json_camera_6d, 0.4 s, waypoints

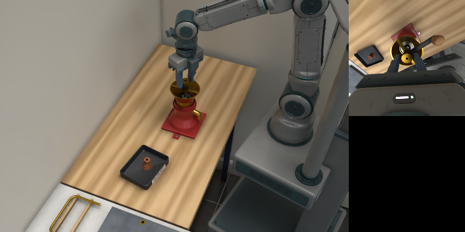R 36 -119 1467, 0 69 73, 76 -47 45, 39. Camera 1194, 0 -69 -73
{"arm": {"position": [0.036, -0.119, 1.467], "rotation": [-0.649, -0.555, 0.520, 0.760, -0.470, 0.448], "gripper": 0.039}}

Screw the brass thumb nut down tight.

{"arm": {"position": [0.036, -0.119, 1.467], "rotation": [-1.000, 0.009, -0.013, -0.015, -0.727, 0.687], "gripper": 0.039}}
